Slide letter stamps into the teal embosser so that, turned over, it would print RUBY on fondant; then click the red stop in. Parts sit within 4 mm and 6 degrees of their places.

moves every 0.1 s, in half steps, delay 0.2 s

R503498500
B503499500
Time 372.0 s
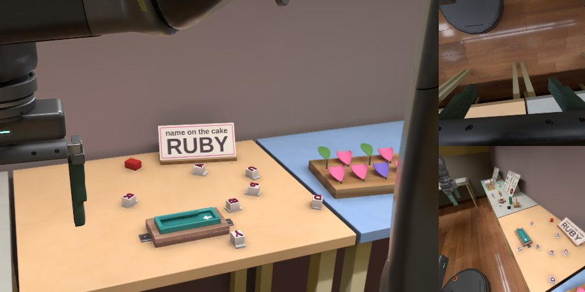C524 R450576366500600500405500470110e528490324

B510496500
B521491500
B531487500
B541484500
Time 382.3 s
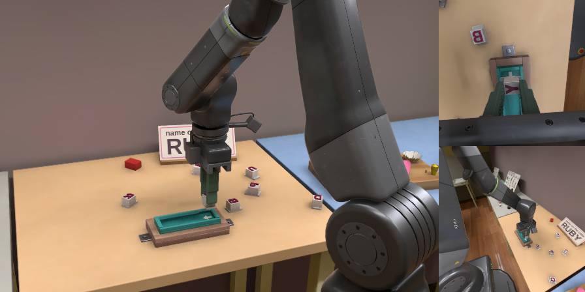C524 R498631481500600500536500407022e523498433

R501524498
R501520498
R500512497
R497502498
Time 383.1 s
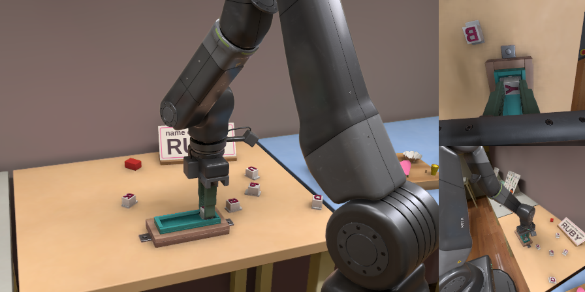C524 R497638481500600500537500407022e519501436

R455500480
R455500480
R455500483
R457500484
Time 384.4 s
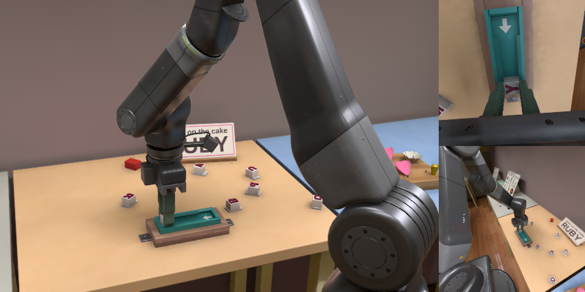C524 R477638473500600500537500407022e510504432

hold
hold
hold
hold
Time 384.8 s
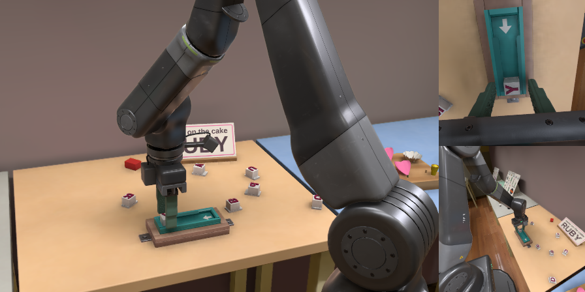C524 R477638473500600500536500407049e510504432

hold
R506472502500512500495
R514448508500524500500
R533440523502534501500
R552450538500538500500
R566470549500540500500
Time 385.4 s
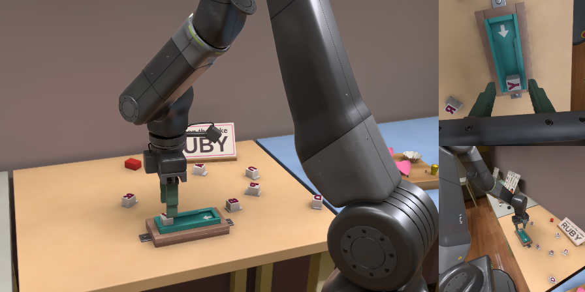C524 R479632475500600500525500403044e514501430

R572490554500540500500
R574508555500538500500
R574520555500538500500
R570530553501540498500
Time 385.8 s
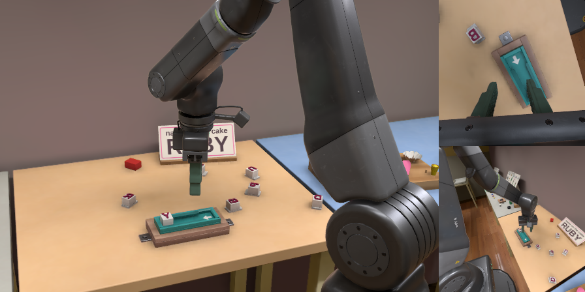C524 R491626484500600500499500400044e523498432

R566536549501540498500
R553538539501540498500
R539536528500540500500
R522522514500544500500
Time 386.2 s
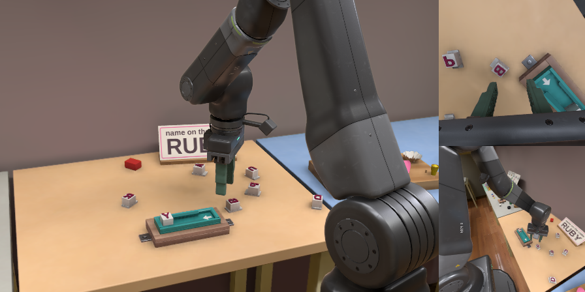C524 R506632496500600500470500405044e526501442

R508506506501550498500
R501498498501558498500
R500498497500562500500
R500498497502556501500
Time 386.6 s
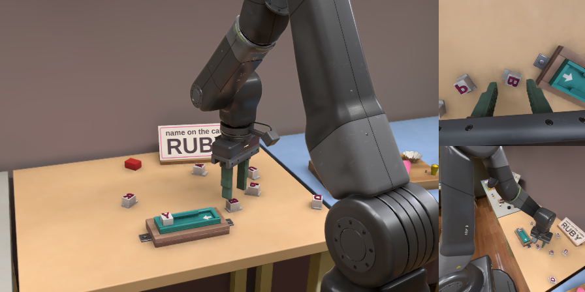C524 R511638500500600500440500420044e526504448

R501498498500546500500
R501498498500526500500
hold
hold
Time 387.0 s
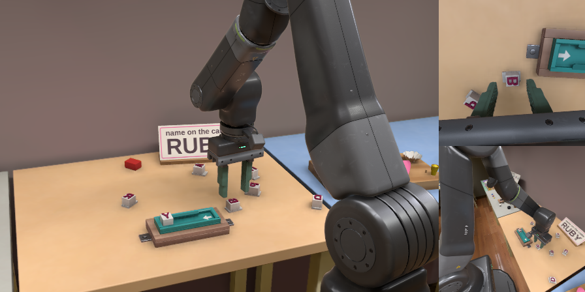C524 R511637500500600500412500453044e526504447

R500516497500500500500
R500532497
R500534497
R501526498
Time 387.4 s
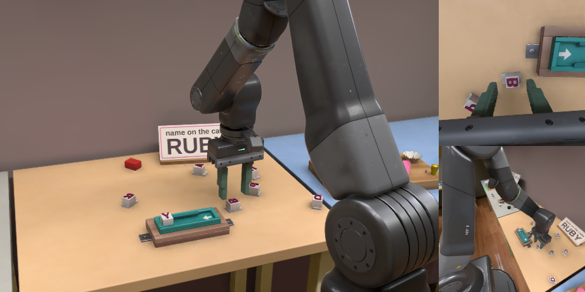C524 R511640500500600500411500454044e525504448

R501514498
hold
hold
hold
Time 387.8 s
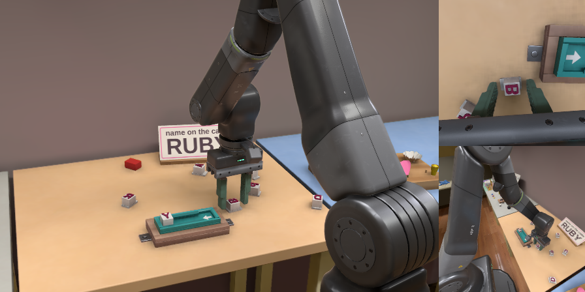C524 R511645500500600500411500454044e523508452

R501500498500500500460
R501500498500500500460
R501498498500500500460
hold
hold
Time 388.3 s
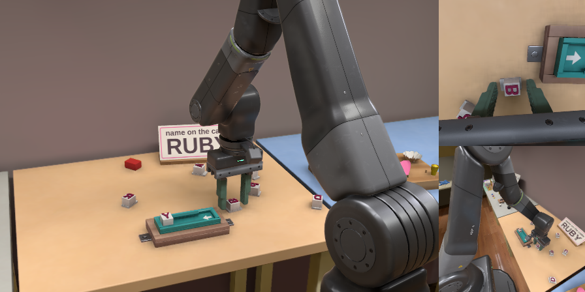C524 R511645500500600500411500454044e523508452

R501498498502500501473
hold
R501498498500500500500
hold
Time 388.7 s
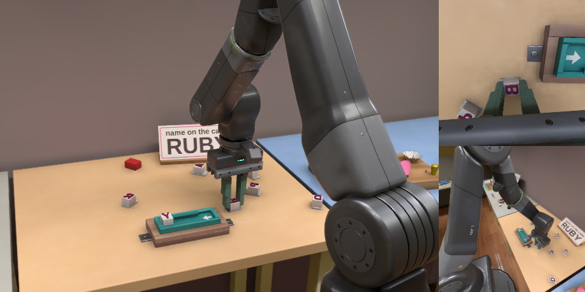C524 R511645500500600500411500454022e523508452

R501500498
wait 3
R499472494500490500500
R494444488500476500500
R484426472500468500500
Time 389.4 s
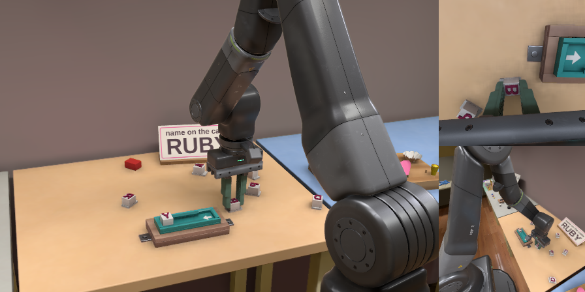C524 R511645500500600500411500454022e523508452

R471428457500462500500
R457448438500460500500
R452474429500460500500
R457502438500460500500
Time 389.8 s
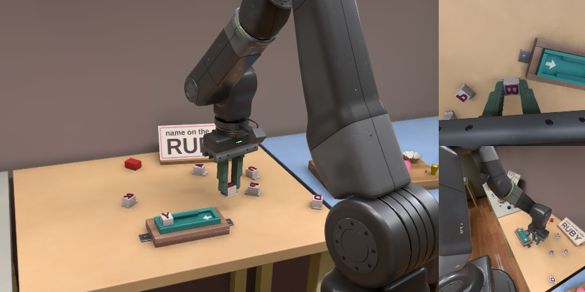C524 R507631495500600500424500435023e527500440

R471520457499458502500
R487520477497446500500
R497506495499430502500
R501498498500414500500
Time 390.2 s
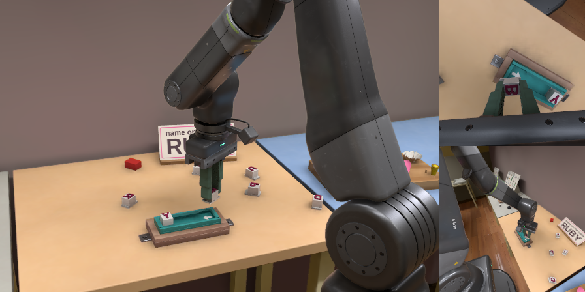C524 R498630482500600500447500415022e524498432

R501498498500408500500
R501500498500416500500
R502500501502432501500
R503498500502460501500
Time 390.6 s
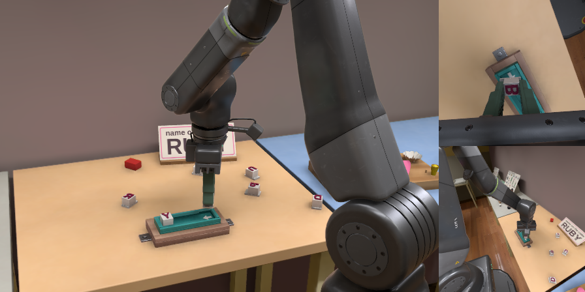C524 R498631481500600500504500400022e524498433

hold
hold
hold
R500510500
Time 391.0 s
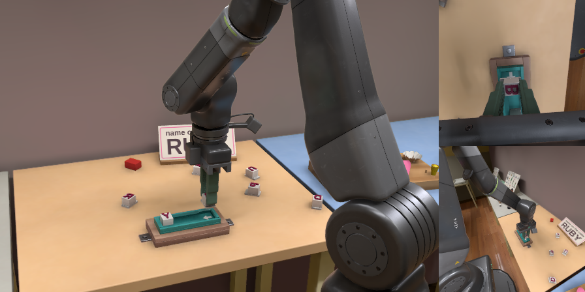C524 R498631481500600500536500407022e524498432

R500520500
R501526498
R501526498
R501524498
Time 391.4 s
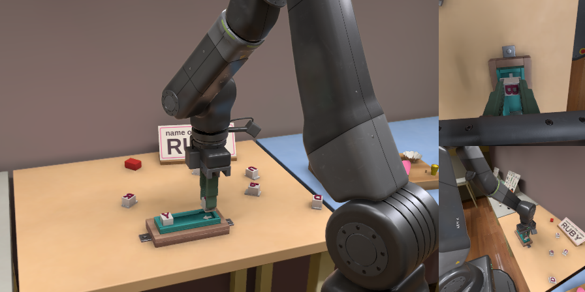C524 R497634481500600500536500407022e522499434

R501520498
R500510497
R495502496
R487500494
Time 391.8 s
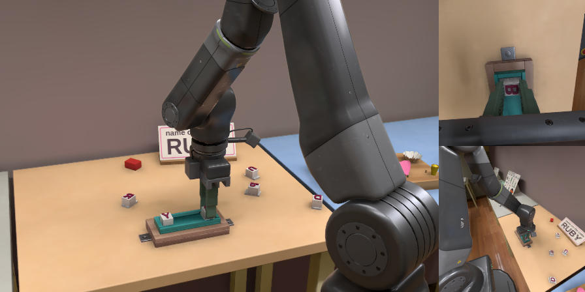C524 R497639481500600500536500407022e519501437

R477500490
R467500487
R460500483
R455500483
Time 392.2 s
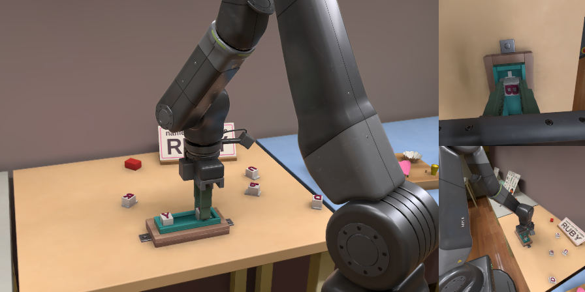C524 R494639480500600500536500407022e518502436

R456500481
R466500486
R476500489
R488500496
